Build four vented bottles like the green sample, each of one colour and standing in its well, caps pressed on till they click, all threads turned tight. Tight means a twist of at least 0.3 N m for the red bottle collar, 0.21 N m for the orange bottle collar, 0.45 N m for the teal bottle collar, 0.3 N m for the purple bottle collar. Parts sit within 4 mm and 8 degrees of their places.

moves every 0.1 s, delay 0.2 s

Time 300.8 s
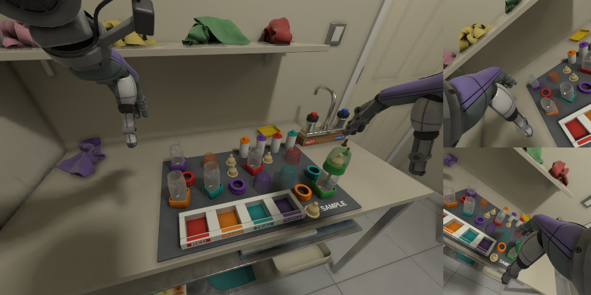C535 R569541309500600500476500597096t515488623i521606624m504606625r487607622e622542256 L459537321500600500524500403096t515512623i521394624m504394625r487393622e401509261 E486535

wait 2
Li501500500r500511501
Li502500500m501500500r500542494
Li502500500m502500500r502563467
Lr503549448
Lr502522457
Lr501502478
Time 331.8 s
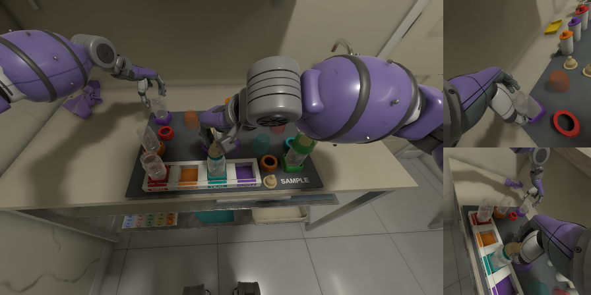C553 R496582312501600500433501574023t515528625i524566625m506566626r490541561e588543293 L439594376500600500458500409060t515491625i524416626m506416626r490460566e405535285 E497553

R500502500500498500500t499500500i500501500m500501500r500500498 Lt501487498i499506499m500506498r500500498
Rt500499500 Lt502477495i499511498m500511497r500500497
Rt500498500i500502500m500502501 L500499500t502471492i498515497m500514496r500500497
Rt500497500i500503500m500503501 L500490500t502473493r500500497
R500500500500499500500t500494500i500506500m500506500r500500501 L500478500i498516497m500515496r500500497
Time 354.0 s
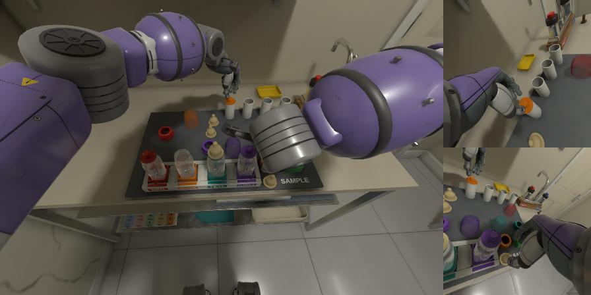C553 R535593306500600501567500575042t515518625i524575626m507576625r490540566e589523294 L508591383500600500446500416024t515472624i523434625m506434625r490460566e455529301 E497553

R503521500500505499500
R500510500
R500503500500501500500
hold
R500500500
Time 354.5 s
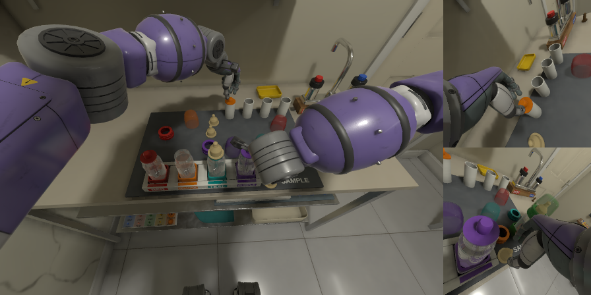C553 R538603306501600500574500567042t515518625i524575626m507576625r490540566e588528295 L508591383500600500447500415024t515472624i523434625m506434625r490460566e455529301 E497553

R500501500 L500501500
R500508500 L500506500
R500515500 L500511500
R500522500 L501513500
R499524501t500503500i500497500m500497500 L501510501t500496500i500503500m500503500
R500520500t500506500i500495500m500492500e495510502 L500507501t500494500i500505500m500505500
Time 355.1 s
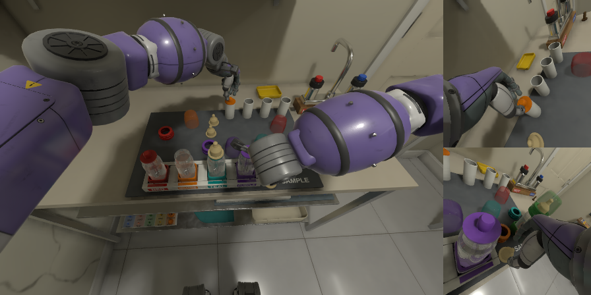C553 R538607306501600500575500567042t515518625i524575626m507576625r490540566e587532295 L508594383500600500447500415024t515472624i523434625m506434625r490460566e455531301 E497553

R500513500i500494500m500495500 Li500505500m500505500
R500506500t499505500i500494500m500495500 Lt500495500i500506500m500505500
Rt499505500i500495500m500496500 L500500500t500497500i500503500m500502500
Rt500503499i500498499m500498499 L500491500t501489497i499505498m500504498r500500499
R500498500t501514496i499493498m499494498r500500498 L500479500t502479492i498510496m500508496r500500497
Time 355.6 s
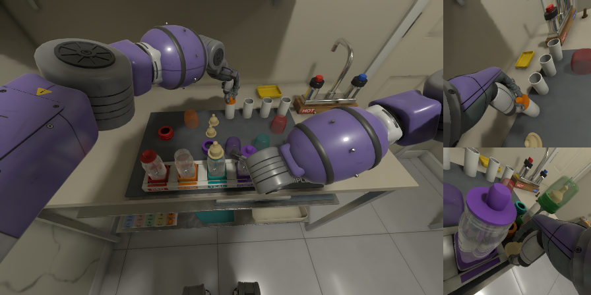C553 R538614306501600500575500567028t515525625i524568626m507568625r490540566e586535296 L508595383500600500447500415012t515467625i524439626m506440625r490460566e456532301 E497553

R500490500500499500500t503523492i498489496m499490496r500500497 L500462500t503475489i498513495m499510495e495474501
R499480500500497500500t503523492i498488496m499489496r500500497 L499452497499501500500t503478490r500500497
R497463501500492500500t502522493i498487497r500500497 L493453485500508500500t502484494i498512496m500508497r500500497
R493449502500488500500i499488497r500500497e510466495 L485463469500515500500
R485439505500484500500t501520494m500491497e504456496 L476470453500520500500t502483494i498514495r500500497
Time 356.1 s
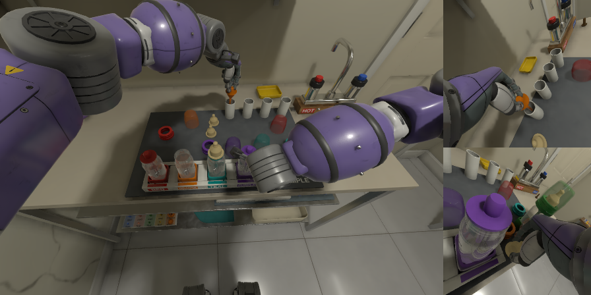C553 R538609306500600500573500569021t516530623i523566625m506565624r490540563e587530295 L508580382500600500446500416007t516463623i524439626m505443624r490459562e450521301 E497553

R478438507500483500500t501516495i499490497m500493497r500501497 L471475442499523500500t501481493e431479482
R472445509500483500500t500512496i499493498m500494498 L469482435499524500500t501479491i497515494m499507496r500499497e433487477
R468452511500485500500t500509498i499495499m500496499r500501497 L470482435499525499500t502479492i496514495
R468470511500487500500t500507498m500497499 L469489434499525500500t502480492r500499498
R472487510500491500500t500506499i499496499r500501498 L468492435498524500500t502481493m500507497r500499498
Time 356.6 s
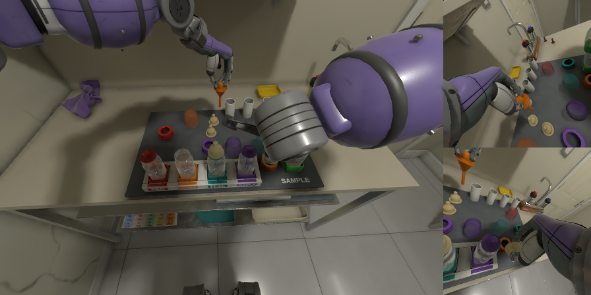C553 R528580310500600500551500586019t515531623i524565625m506565624r490541558e586510294 L495567356500600501419501441007t515464624i525440625m506444624r490459558e417512291 E497553

R482501506500494500500t500505499m500498499e490499506 L469492435499524500500e455503467
R492509502t500504499i500497499r500501499e494507505 L470494436499524500500e461504467
R499508500500498500500m500499500 L473496441499522500500e466507468
Ri500498500 L477497450499518500500t502482493i498513495m500506497r500499500e474508473
Rt500507498i500496499m500497499 L485505467498512501500m500505497e485505483
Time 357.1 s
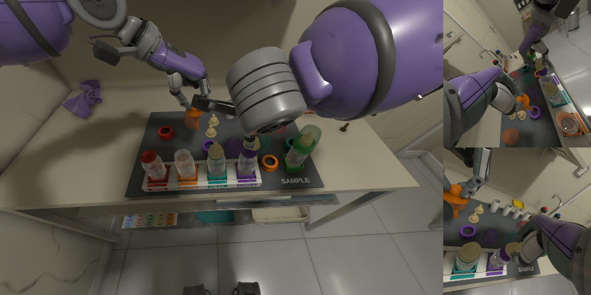C553 R518576313500600500540500592021t515529624i523565625m506565624r490543556e580509297 L480562323500600501402501480007t515464624i524439626m506444624r490458556e394513274 E497553

Rm500496499 L492507482498507500500t502483493e492504491
L497506493499504500500t502483494e497503497
Lt502488496i497510496m500503499e499504500
Rt500508498 Li497511496
Lt502487496
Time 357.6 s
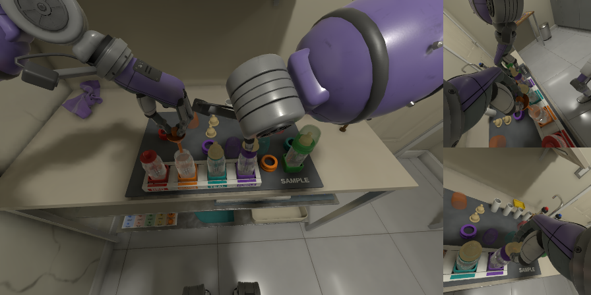C553 R518577313500600500539500592021t515529624i524565625m506565625r490543556e581510296 L474564311500600501400500496007t515464624i524440625m506444624r490457556e390516269 E497553

L500501501t502486495
R500500500501500499500 L499507501
R499501500501500498500 L499515501
R499501500502500498500 L499526501
R500502501 L499534500e499511501
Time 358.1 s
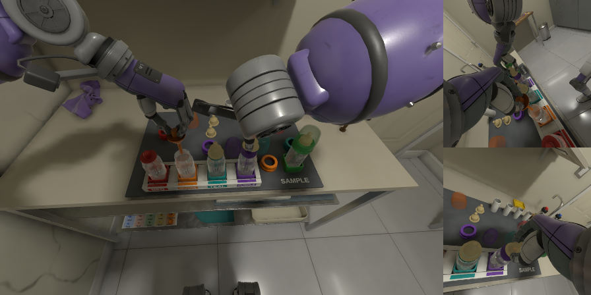C553 R518577313501600501539499592021t514529624i524565625m506565625r490543556e579510297 L474566311500600500400500496008t515464624i524439625m506443624r490457556e390517270 E497553

R500505500501500499500 L500535500
R500508500 L500529500
R500511500t501507499 L500523500
R500512500 L500516500t501489497i499509497
R500509500 L501509500500498500500t500496499i500503499m500501500
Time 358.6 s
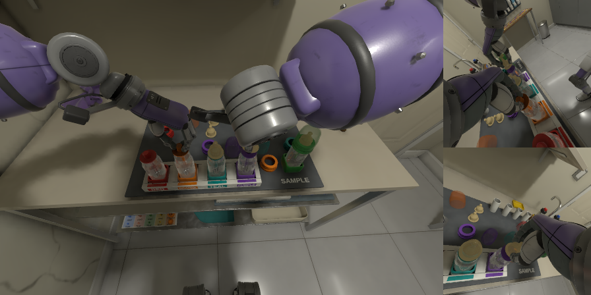C553 R518579313503600503539496592021t514529624i524565625m506565625r490543556e578511298 L474581311500600500400500496008t515464624i524439625m506443624r490457556e390523270 E497553

R500506500t501505499i499497499m500498499 L500504500t500501500i500499500m500499500
R500503500500499500500t500502500i500499500m500499500 L500501500500498500500t500501500i499498500m500498500
R500502500500498500500t500499500i500501500m500501500 L500499500t500499500i499500500m500500499
R500501500t500499500i500501500m500502500 L500492501t501500500i499500500m500499500
Rt500499500i500502500m500502500 L499483504500498500500t500503500i500497500m500496500
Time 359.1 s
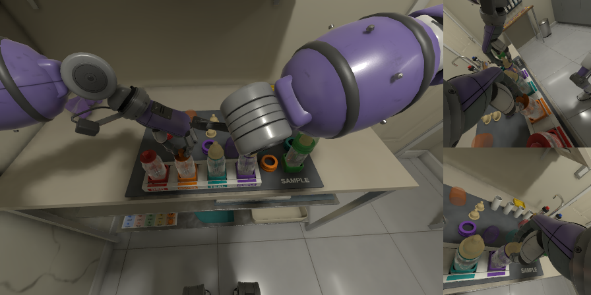C553 R518583313503600503538496592023t514528624i524565625m506565625r490543556e578513298 L474584311500600500400500493011t515466624i524438626m506442624r490457556e390524270 E497553

R500500500500499500500t500498500i500502500m500502500 L497476520500495500500t500511500i500490500m500487501r500502504e503488503
Rt500494500i500506500m500505500r500499502 L494476539500491500500t500516500i500485500m500482501r500501505e509489510
R500500501500499500500t500493500i500507500m500506500r500499505 L492482556500489500500t500512500i500491500m500488501r500501505e516492518
R500499501500499500500t501499500i500501500m500502500r500497506 L490491565500488500500r500501505e521497523
R500491500t501496500i500504500m500505500r500498506 L489499568500487500500m501499500r500501505e525502526
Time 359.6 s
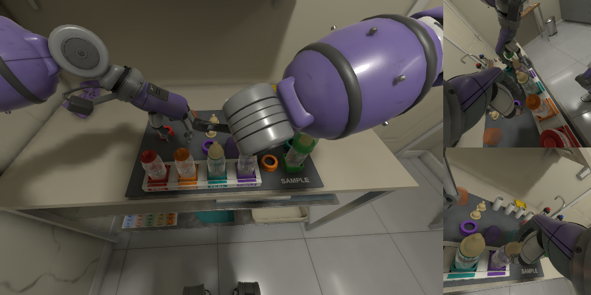C553 R518583313503600503536496593033t514523625i524571625m506570625r490542557e578513298 L472575322500600500401500484037t515478624i524425626m506427625r490458560e393520274 E497553

R500482500500498500500t501491500i500509500m500510500r500499505 L489503567500487501500r500501504e528503526
R497479502500494500500t500486500i500513500m500514500r500500504 L491506559501488501500
R494481505499488500500i500510500 L493508548501491500500
R487485511499478500500 L495510534501493500500
R481489517499469500500m500501500e515495491 L497509520
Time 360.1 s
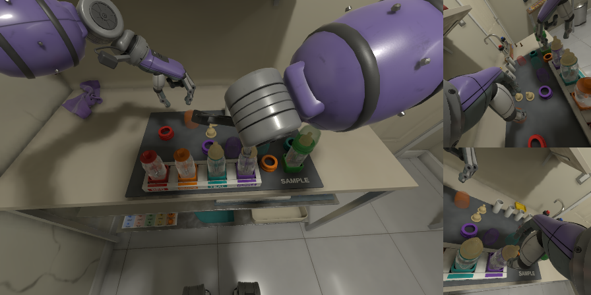C553 R517577314503600503530496595058t515511625i524583625m506584625r490540565e581509296 L467575354500600499407500464042t515482624i524424626m507424625r490460566e406522286 E497553

R478494521499463500500e514498491 L498505509501498501500
R476497521499462500500e511503494
R476502521499462500500e508507497 L500500500
R476506522499461500500e506508499
R477511521498461500500e501509502
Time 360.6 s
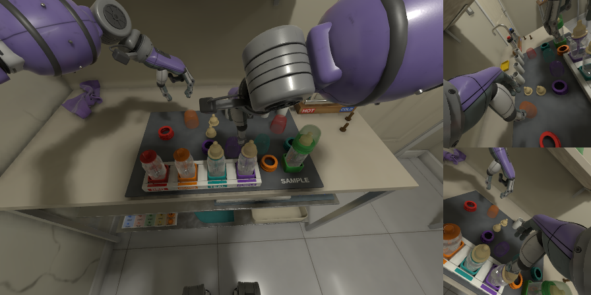C553 R507572323503600502474499597064t515507625i524586625m506586625r490540566e586509293 L466577362500600500409500459042t515482624i524424626m507424625r490460566e410524289 E497553

R478513519498462500500e496510505
R479518518499461501500e492512508
R482522517499463501500e488517510
R485526515499462501500
R487528512499463501500
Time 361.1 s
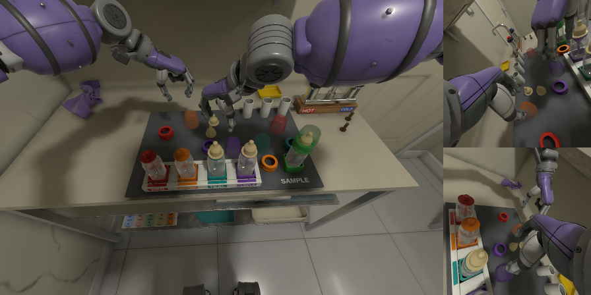C553 R496579332503600501419502558064t515507625i524586625m506586625r490540566e583514296 L466577361500600500409500459042t515482624i524424626m507424625r490460566e410524289 E497553

R490530510500462501500
R491531508500461501500
R494531505500461501500
R496530503500463501500
R498528501500467501500e467523506
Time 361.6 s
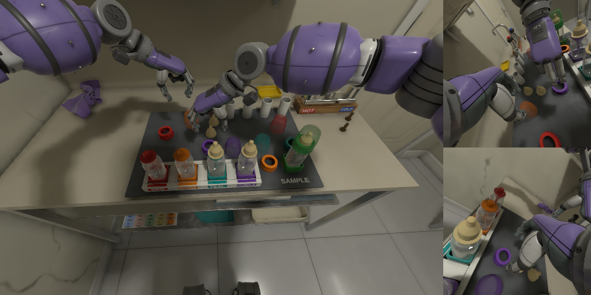C553 R490593338501600500400501497064t515507625i524586625m506586625r490540566e572534302 L466577361500600500409500459042t515482624i524424626m507424625r490460566e410524289 E497553

R498523501500474500500
R499519501501483500500
R500515500501491500500
R501508500
hold
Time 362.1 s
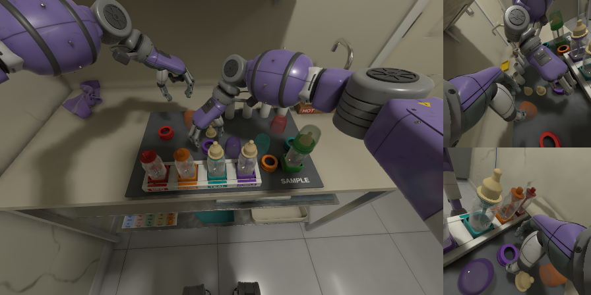C553 R489605338500600500412500453064t515507625i524586625m506586625r490540566e560543303 L466577361500600500409500459042t515482624i524424626m507424625r490460566e410524289 E497553

R500500501
hold
R500501501
R500505501
R499510501
R499514501
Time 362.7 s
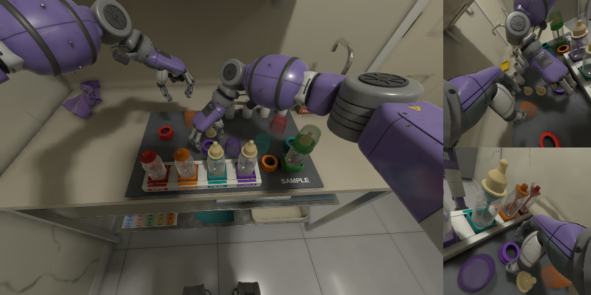C553 R489607339500600500413500451064t515507625i524586625m506586625r490540566e559544303 L466577361500600500409500459042t515482624i524424626m507424625r490460566e410524289 E497553

R500515501t500503500i500497500m500497500
R501511500t500508500i500491500m500492500
R500506500t500512500i500488500m500488500
Rt500503500i500499500m500499500
Rt501512498i499495499m500495499r500500498
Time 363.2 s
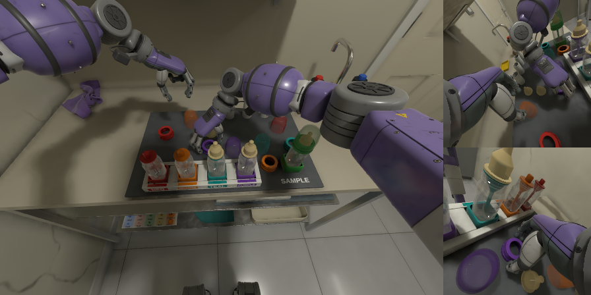C553 R489613339500600500413500451053t515512625i524580625m506581625r490540566e557547303 L466577361500600500409500459042t515482624i524424626m507424625r490460566e410524289 E497553

Rt502522495i499490498m500491497r500500497
R500498500500499500500t502529492i498484497m500485496r500500497
R500490500500497500500t502527493r500500497
R500479500500494500500t502528493i498483497m500484496r500500497
R502465498500483500500r500500497e491479505
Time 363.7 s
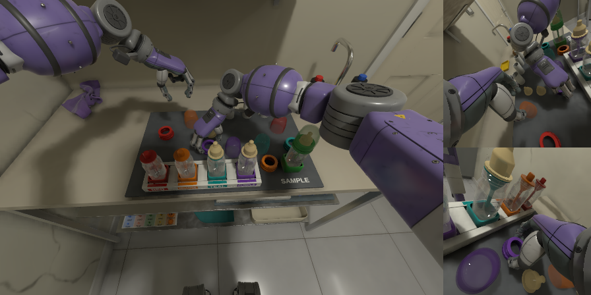C553 R489613339500600500413500450044t515519624i524577625m506578625r490540563e557546303 L466577361500600500409500459042t515482624i524424626m507424625r490460566e410524289 E497553

R504452496500472500500t502527493i499484497r500501497
R508446493499466499500t502525494i499486498m500486496r500501497
R512444489499463499500t502522495i498488498m499488497 L501501500500499500500
R517445484499462500500t501520496i498489498m499489497r500501498e492469503 L507502503500497500500
R522447480500461500500t501519497i498490499 L515506507500495500500
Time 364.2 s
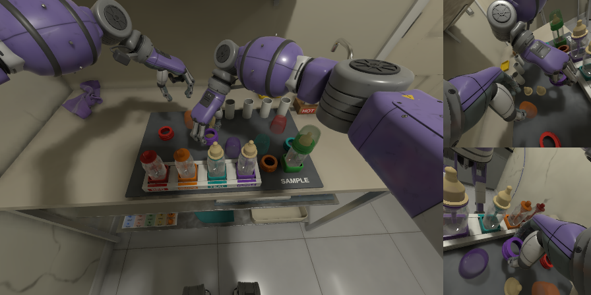C553 R491592337500600500439500421044t515518624i525576625m507577625r490541558e550535305 L466578361500600500409500459042t515482624i524424626m507424625r490460566e410524289 E497553

R528452476500461499500t501518497m500490498r500501499 L527517512500491500500
R532457473500462499500r500501499e517467498 L536529516500487500500e527506515
R536465470499463499500t502518497i499491499m500491498e524459494 L542536519501485500500e534509517
R539473467499463499500t502517497e528456491 L542538519501484500500e538511516
R535491469498468499500m500492498e525466490 L535535515501486500500e535512513
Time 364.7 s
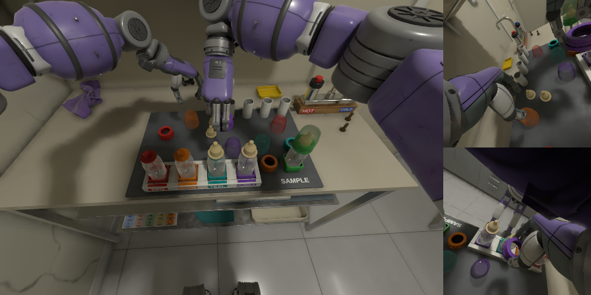C553 R504568325500600501503501400044t515517624i524576626m506577625r490543556e557517304 L478586367500600499416499446042t515482624i524424626m507424625r490460566e421526295 E497553

R529503474499473499500t501516497e520474490 L527531512501488500500
R518512484499481499500t501517497e511487494 L515524507501493500500
R508513493499489500500e502494498 L506517503
R502509499t501518497m501491498 L500508501501499500500
R500503500
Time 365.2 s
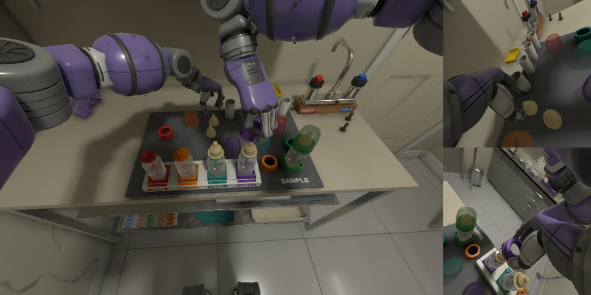C553 R518566313500600501547500412044t515517624i524577626m506577625r490543556e565506301 L491601373500600500428500431042t515482624i524424626m507424625r490460566e433532299 E497553

hold
hold
R499511500
R499522500
R500528500
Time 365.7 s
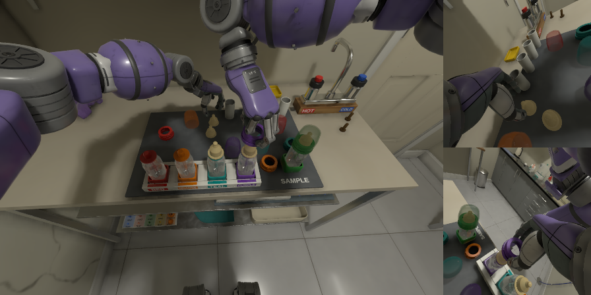C553 R518569313500600500549500413044t515517624i524577626m507577625r490543556e565507301 L492603373500600500428500430042t515482624i524424626m507424625r490460566e433532299 E497553

R500526501e498511503
R500523500
R500520500
R500516500
R500512500500502500500
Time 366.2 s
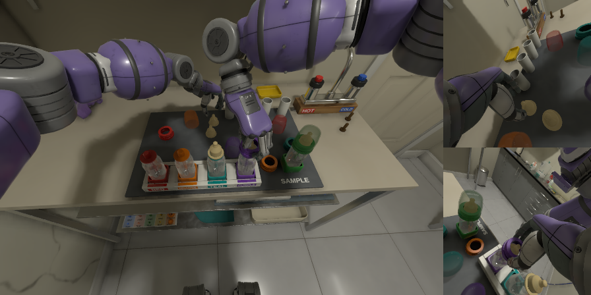C553 R518582313500600500549500413044t515517624i524577626m507577625r490543556e564514303 L492603373500600500428500430042t515482624i524424626m507424625r490460566e433532299 E497553

R500508500500515500500
R500504501500531500500t501519496i499490498e515503497
R500502501500544500500e524502494
R500501501501552500500
R501502501501556500500m499490497e541499485
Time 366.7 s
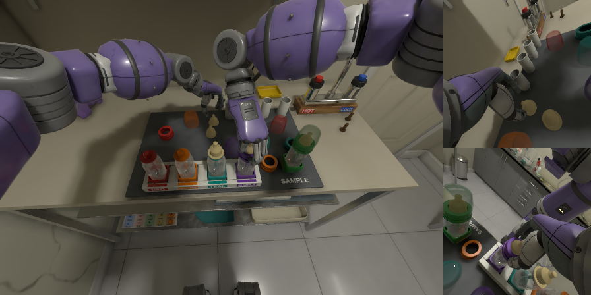C553 R518585313501600500514500401044t514517624i524576625m507577625r490543556e569516302 L492603373500600500428500430042t515482624i524424626m507424625r490460566e433532299 E497553

R501502501501558501500
R501501501500558501500t503520496m499489497e545496477
R501501501500558501500t504522495i498489498
R501501501501557500500m500488497e539489472 Le500499500
R501501501501556500500
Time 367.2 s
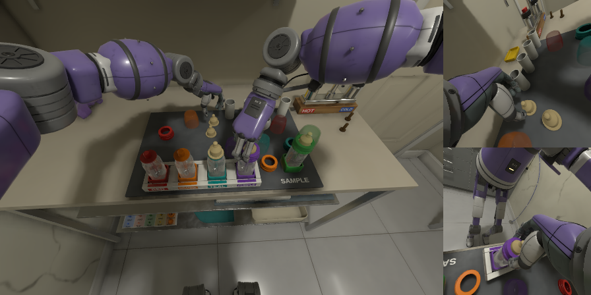C553 R518585313501600500425500434044t514517624i524576625m506577625r490543556e590515292 L492603373500600500428500430042t515482624i524424626m507424625r490460566e433532299 E497553

R501501500501552501500e522478475
R501502500501549501500
R500501500500540500500e495459488
R500501500500529500500
R501501500500522500500e485467496
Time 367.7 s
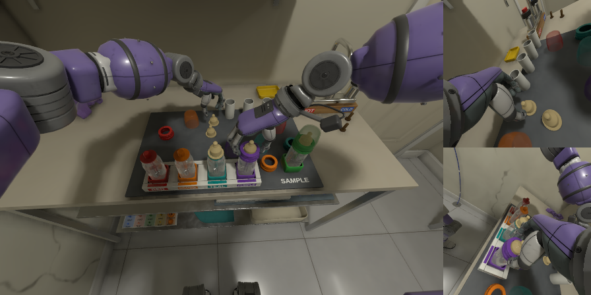C553 R518585314500600500401500516044t515517624i524576625m506577625r490543556e599502281 L492603373500600500428500430042t515482624i524424626m507424625r490460566e433532299 E497553

R501501500500520500500e493485497
R501501499500519499500e503501498
R500501499500520499500
R500502499500528499500e521539500
R500502500500539500500e520555504
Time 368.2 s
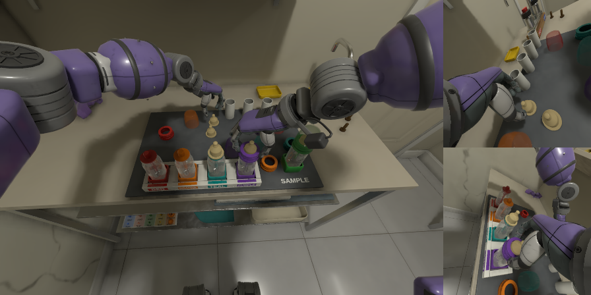C553 R518585313501600500413501550044t514517624i524576625m506577625r490543556e597496280 L492603373500600500428500430042t515482624i524424626m507424625r490460566e434532299 E497553

R502502501501549500500e507550512
R502502501501555500500
R500501500500557499500
R500501500500557499500e451503538
R500502500500557499500e444498536
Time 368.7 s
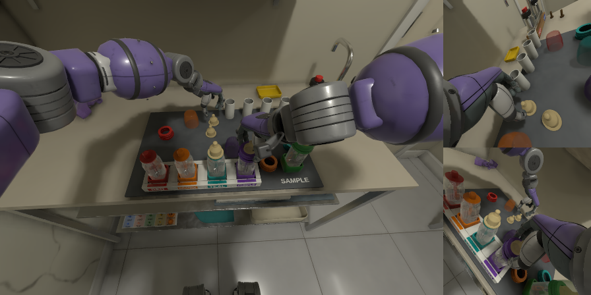C553 R518585313500600500478500598044t515517624i524576625m506577625r490543556e596514288 L492602373500600500428500430042t515482624i524424626m507424625r490460566e433532299 E497553

R500501500500557499500e444499530
R500501499500554499500e451503523
R500501499500547499500e458496515
R500501499500535499500e467490509
R500501500500519499500
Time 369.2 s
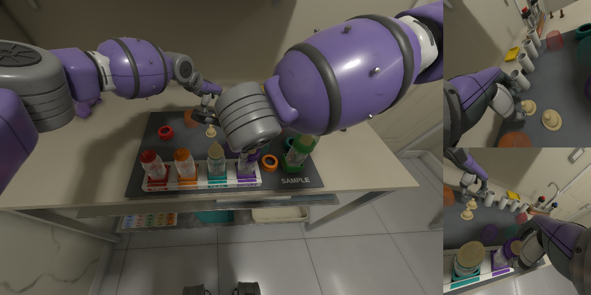C553 R518585313499600500565500576044t514517624i524576625m506577625r490543556e572512301 L492602372500600500428500430042t515482624i524424626m507424625r490460566e433531299 E497553

R500501500499506499500
hold
hold
R500501500500501500500t502513498i499494499m500494498
Rt500501500i500499500m500499500
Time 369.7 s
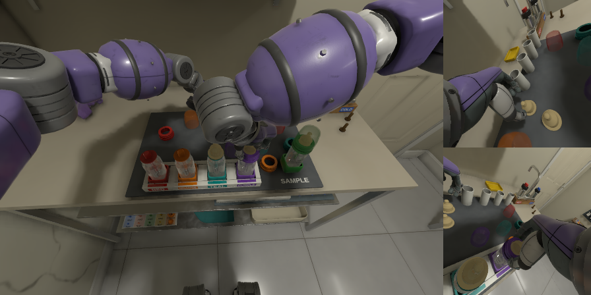C553 R518586313501600500577499563044t514517624i524576625m506577625r490543556e567511302 L492603373500600500428500430042t515482624i524424626m507424625r490460566e434532299 E497553

Rt500499500i500501500m500501500
R500501500499498500500t500499500i500502500m500502500
R500501499499496500500t501499500i500502500m500502500
R500500499500492500500t501498500i500503500m500503500
R501500500500480500500t500493500i500507500m500507500r500499503e512493495
